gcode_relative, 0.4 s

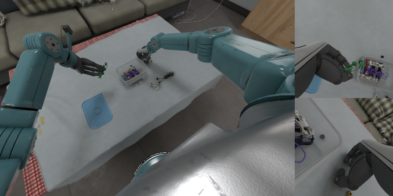R 759 -328 -4, 0 0 -100, 97 26 0, 11, tips 17 29 106, 17 65 108, 6 44 74. L 690 -48 153, -25 -76 -60, -47 -44 76, 12, tips 15 -31 124, 21 -60 125, 4 -56 125. Camera 274 -35 565, 36 -25 -90, -56 -83 0

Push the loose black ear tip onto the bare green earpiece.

T1 G91 G1 X-0.6 Y5.5 Z48.5 A-1.0 B1.1 C2.5 S11.3
T1 M100 (index) 0.4 -1.6 -1.2
T2 G91 G1 X0.0 Y0.1 Z0.0 A0.0 B0.0 C0.0 S0.0
